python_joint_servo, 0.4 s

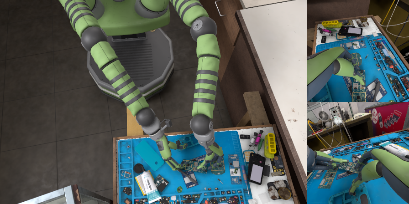R joints -24 88 -2 37 -8 11 54, 848 264 24, 7 72 -69, 98 -18 -9, 64, tips 15 1 145, 23 81 144, 6 79 143. L joints 19 72 34 45 100 -58 -54, 912 340 27, 44 -35 -83, -1 -92 38, 20, tips 17 -16 147, 15 -66 144, 6 -35 80. Torso joints 290. Camera 1113 156 1153, -42 -1 -91, 6 100 -4
right.servo_j([-0.427, 1.544, -0.040, 0.653, -0.147, 0.192, 0.939])
right.gripper.move(0.064)
right.move_thumb(0.015, 0.001, 0.145)
right.move_index(0.023, 0.081, 0.144)
right.move_middle(0.006, 0.079, 0.143)
left.servo_j([0.327, 1.256, 0.600, 0.786, 1.742, -1.014, -0.942])
left.gripper.move(0.020)
left.move_thumb(0.017, -0.016, 0.147)
left.move_index(0.015, -0.066, 0.144)
left.move_middle(0.006, -0.035, 0.080)
torso.move(0.290)

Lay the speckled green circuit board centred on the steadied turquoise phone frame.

right.servo_j([-0.425, 1.544, -0.038, 0.655, -0.147, 0.198, 0.938])
right.gripper.move(0.065)
right.move_middle(0.006, 0.082, 0.145)
left.servo_j([0.341, 1.258, 0.677, 0.726, 1.838, -1.067, -1.040])
left.gripper.move(0.018)
left.move_thumb(0.015, -0.018, 0.147)
left.move_middle(0.007, -0.034, 0.080)
